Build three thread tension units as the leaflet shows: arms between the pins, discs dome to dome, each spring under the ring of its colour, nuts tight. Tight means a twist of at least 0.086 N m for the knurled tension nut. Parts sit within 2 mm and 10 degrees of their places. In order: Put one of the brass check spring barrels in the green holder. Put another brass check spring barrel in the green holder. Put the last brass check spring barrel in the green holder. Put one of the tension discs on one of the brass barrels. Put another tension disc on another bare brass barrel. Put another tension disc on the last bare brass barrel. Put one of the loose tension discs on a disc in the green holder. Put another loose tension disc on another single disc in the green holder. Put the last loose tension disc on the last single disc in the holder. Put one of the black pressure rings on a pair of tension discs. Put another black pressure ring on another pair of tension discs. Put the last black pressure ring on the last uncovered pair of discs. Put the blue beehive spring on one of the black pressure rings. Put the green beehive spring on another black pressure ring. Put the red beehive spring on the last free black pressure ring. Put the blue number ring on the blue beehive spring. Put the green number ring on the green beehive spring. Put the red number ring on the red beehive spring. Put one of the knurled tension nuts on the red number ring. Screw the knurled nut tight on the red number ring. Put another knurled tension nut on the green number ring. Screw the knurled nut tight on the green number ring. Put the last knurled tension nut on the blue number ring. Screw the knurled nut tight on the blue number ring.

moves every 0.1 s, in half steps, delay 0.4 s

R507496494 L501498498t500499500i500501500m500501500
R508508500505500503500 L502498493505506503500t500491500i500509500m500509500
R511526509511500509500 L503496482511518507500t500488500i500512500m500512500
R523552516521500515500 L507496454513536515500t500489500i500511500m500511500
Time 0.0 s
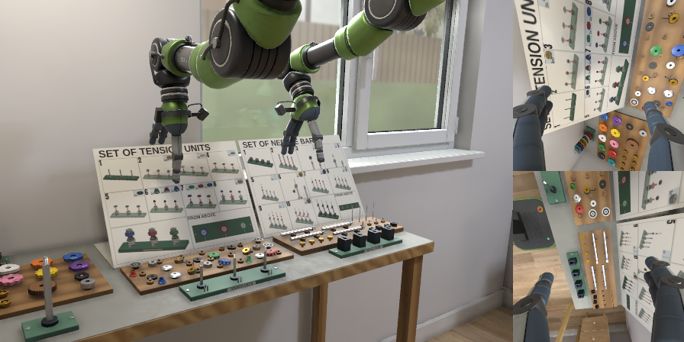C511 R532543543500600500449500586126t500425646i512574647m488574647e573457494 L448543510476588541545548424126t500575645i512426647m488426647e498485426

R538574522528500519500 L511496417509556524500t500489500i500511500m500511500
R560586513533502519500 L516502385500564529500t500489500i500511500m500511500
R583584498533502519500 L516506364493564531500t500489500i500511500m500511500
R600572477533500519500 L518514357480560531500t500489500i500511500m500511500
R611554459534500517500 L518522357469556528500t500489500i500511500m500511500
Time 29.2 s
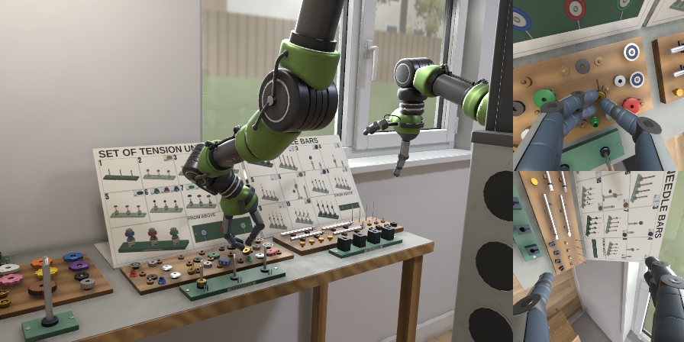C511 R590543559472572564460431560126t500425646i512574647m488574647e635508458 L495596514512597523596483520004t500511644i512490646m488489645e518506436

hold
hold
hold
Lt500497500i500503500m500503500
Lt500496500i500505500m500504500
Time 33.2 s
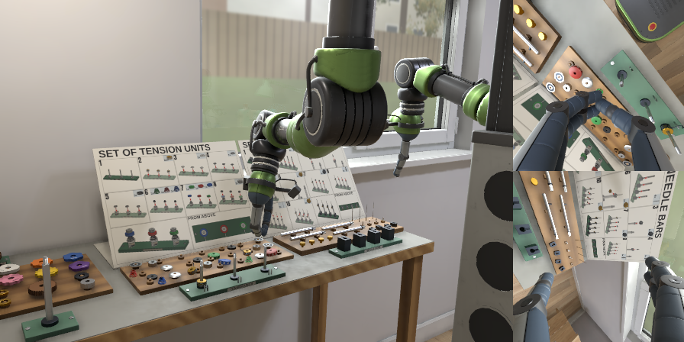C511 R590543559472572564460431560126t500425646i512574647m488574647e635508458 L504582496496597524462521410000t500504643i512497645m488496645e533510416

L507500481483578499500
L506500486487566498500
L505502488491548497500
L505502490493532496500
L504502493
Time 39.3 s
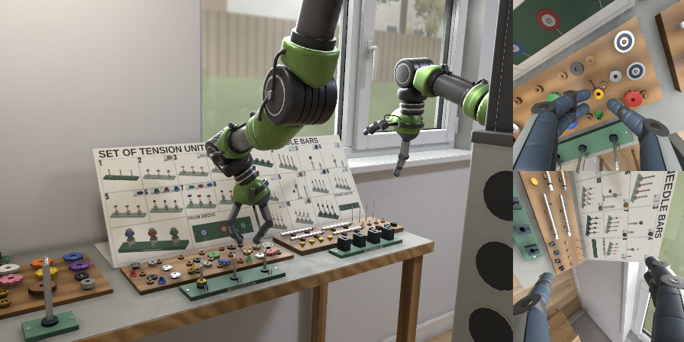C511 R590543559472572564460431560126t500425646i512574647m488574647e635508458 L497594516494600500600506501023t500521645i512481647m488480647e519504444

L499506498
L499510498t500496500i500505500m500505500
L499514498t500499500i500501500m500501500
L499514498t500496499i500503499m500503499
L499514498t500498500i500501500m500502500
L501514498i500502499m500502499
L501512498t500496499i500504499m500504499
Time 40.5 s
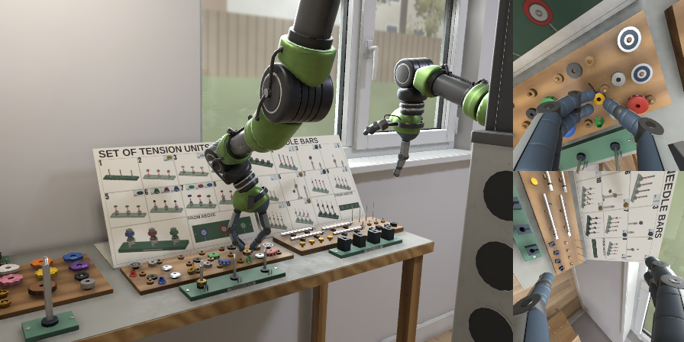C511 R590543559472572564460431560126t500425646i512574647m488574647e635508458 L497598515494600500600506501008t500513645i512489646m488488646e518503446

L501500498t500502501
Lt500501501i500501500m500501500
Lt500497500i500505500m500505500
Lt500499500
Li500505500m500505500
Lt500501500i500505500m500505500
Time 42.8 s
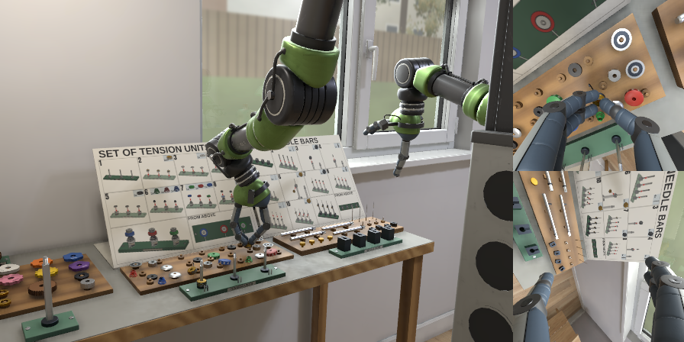C511 R590543559472572564460431560126t500425646i512574647m488574647e635508458 L497593515493600503599507488000t500510645i512492646m488492646e519504444

L510478472514592521500
L512480469513590521500
L512482469511590524500
L512482469507590525500
L513484467501592525500
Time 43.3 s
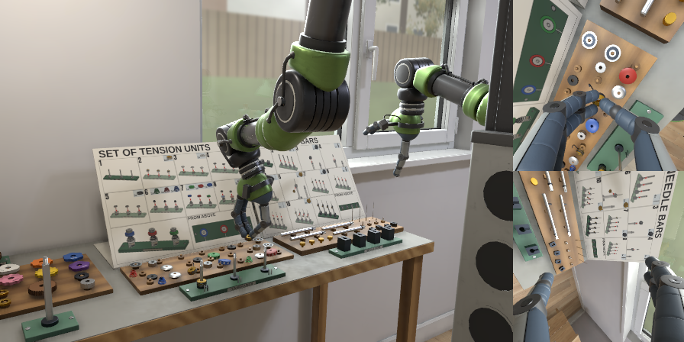C511 R590543559472572564460431560126t500425646i512574647m488574647e635508458 L498587511489597521569523432000t500510645i512492646m488493646e525507435

L513484467492592523500
L513486467487592520500
L513488467482590518500
L513492465479590514500
L513492467476590511500
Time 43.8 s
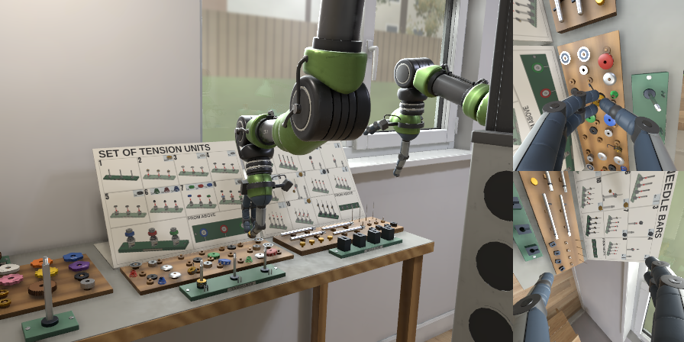C511 R590543559472572564460431560126t500425646i512574647m488574647e635508458 L501584506490595530518532407000t500510645i512492646m488493646e530509425

L511494467475590507500
L512494469474592505500
L512494469476592503500
L512496471478592502500
L510498472482592501500
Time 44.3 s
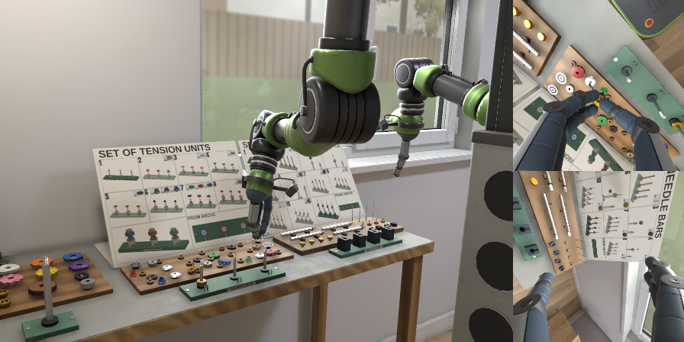C511 R590543559472572564460431560126t500425646i512574647m488574647e635508458 L503582499498598521456518412000t500510645i512492646m488493646e532509421

L509498474485594500500
L507498475492594500500
L508500477494588500500
L507500481498576501500
L506500486500558500500
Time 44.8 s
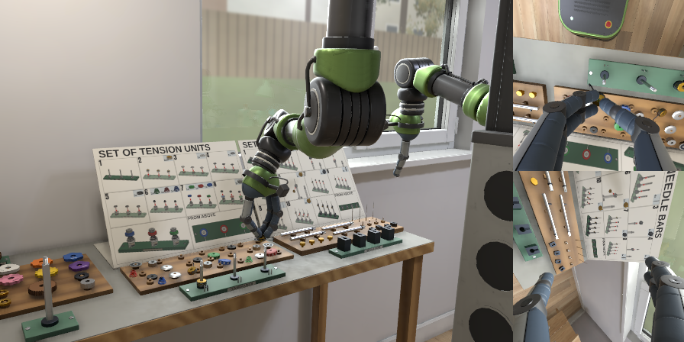C511 R590543559472572564460431560126t500425646i512574647m488574647e635508458 L505582494505600505411507454000t500510645i512492646m488493646e533510416

L505502488501540502500
L503502491
hold
L501500498502504499500
hold
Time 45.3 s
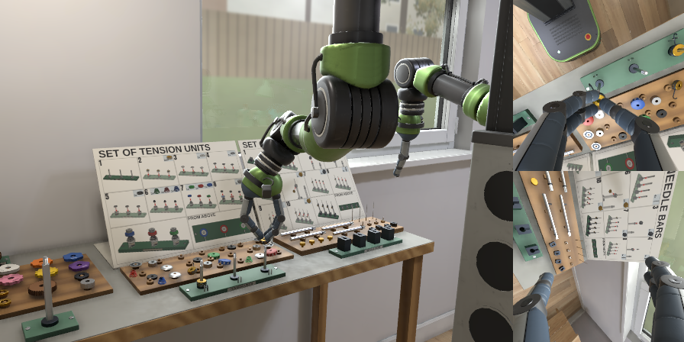C511 R590543559472572564460431560126t500425646i512574647m488574647e635508458 L507582490506600499400506504000t500510645i512492646m488493646e535509407

hold
hold
hold
hold
hold
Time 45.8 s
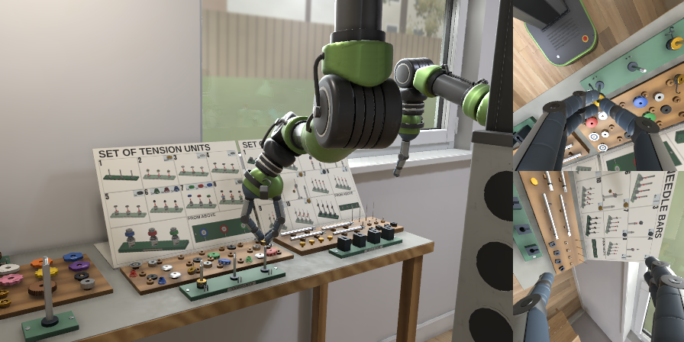C511 R590543559472572564460431560126t500425646i512574647m488574647e635508458 L507582490506600500400506507000t500510645i512492646m488493646e535509405

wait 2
L501500498
L501502498500494500500
L503504495500490500500
L503508497
L503510497
L501512498
L499512498
L499514498
L499514498
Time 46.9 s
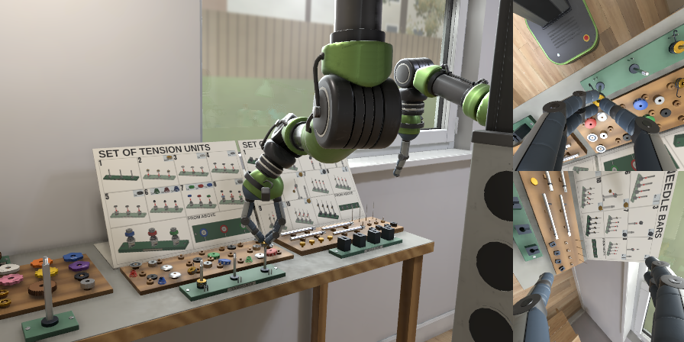C511 R590543559472572564460431560126t500425646i512574647m488574647e635508458 L507584490506600500400506502000t500510645i512492646m488493646e535509406

L501514498
L501514498
L501514498
L499514498
L501514498
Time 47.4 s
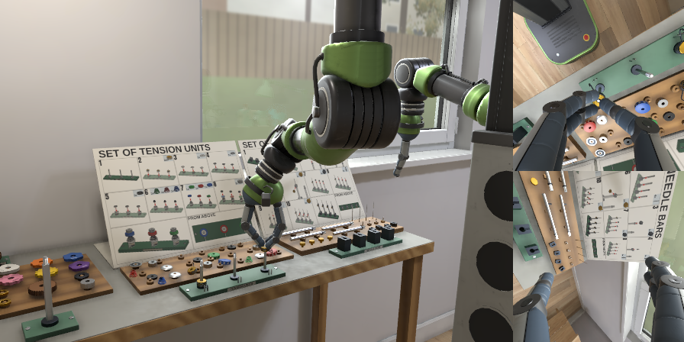C511 R590543559472572564460431560126t500425646i512574647m488574647e635508458 L507587490506600500400506502000t500510644i512492646m488493646e535509407

L501514498
L501514498
L501514498
L501514498
L501514498
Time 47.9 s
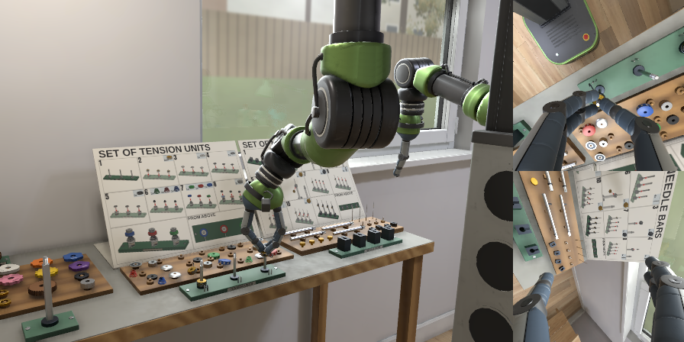C511 R590543559472572564460431560126t500425646i512574647m488574647e635508458 L507590490506600500400506502000t500510644i512492646m488493646e535509407

L501514498
L501514498
L501516498
L501516498
L501516498
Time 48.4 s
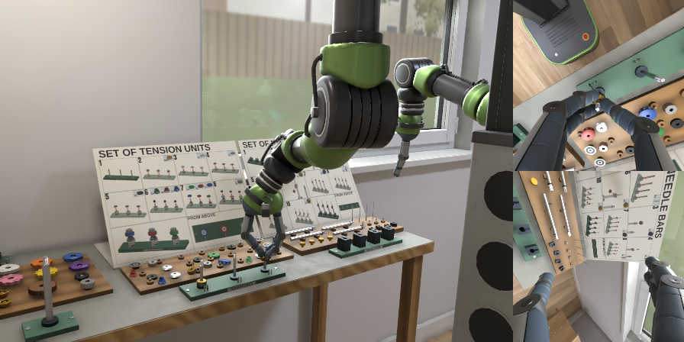C511 R590543559472572564460431560126t500425646i512574647m488574647e635508458 L507593490506600500400506502000t500510644i512492646m488493646e535509408

L501514498
L499514498
L501512498
L501510498
hold
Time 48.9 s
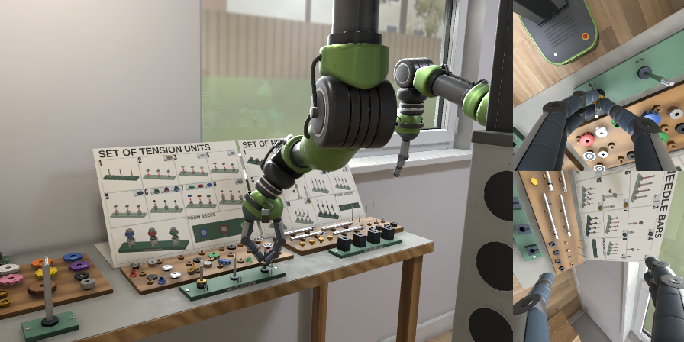C511 R590543559472572564460431560126t500425646i512574647m488574647e635508458 L507595490506600500400506502000t500510644i512492646m488493646e534509409

hold
hold
hold
Lt500498499i500501499m500501499
Lt500505500i500494500m500493500
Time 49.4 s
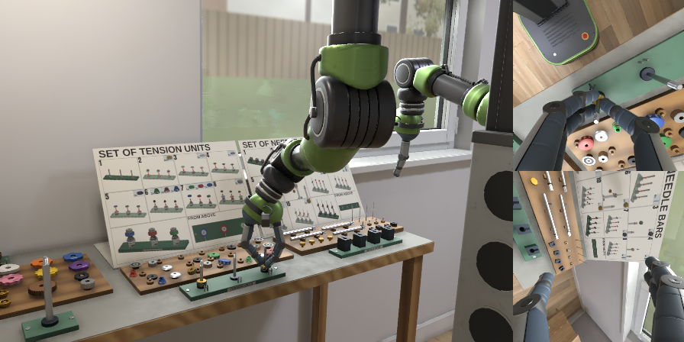C511 R590543559472572564460431560126t500425646i512574647m488574647e635508458 L507597490506600500400506502000t500510644i512492646m488493646e534509410

Lt500510501i500489500m500488500
Lt500511502i500488501m500488501
Lt500509501
L500498500t500504500
Lt500501500
L500496500
L499488498
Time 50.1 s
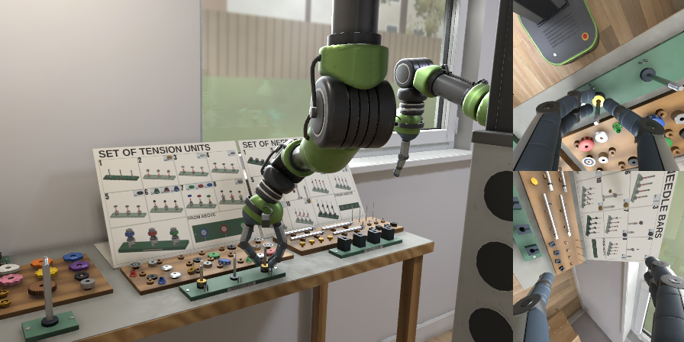C511 R590543559472572564460431560126t500425646i512574647m488574647e635508458 L507597489506600500400506502019t500519646i512483646m488482647e534509410

L499474498
L498448499
L495430497500496500500
L491432497500474500500
L488450495500450500500
